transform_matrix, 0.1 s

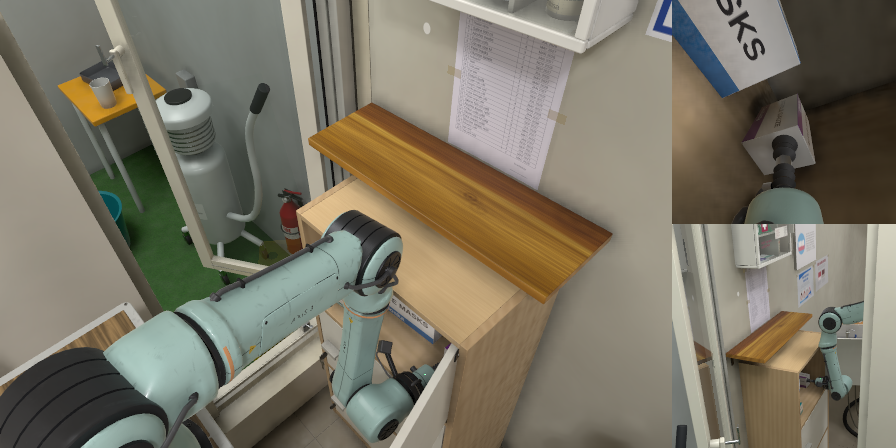R 805 -73 40, 99 -6 -10, 9 -18 98, 0. Camera 337 -382 996, 41 57 -71, 76 -65 -8
matrix: 0.078 0.091 0.993 0.805 0.982 -0.181 -0.061 -0.073 0.174 0.979 -0.103 0.040; gripper: 0.000

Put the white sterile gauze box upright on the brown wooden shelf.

matrix: 0.076 0.076 0.994 0.807 0.982 -0.176 -0.061 -0.073 0.170 0.982 -0.088 0.044
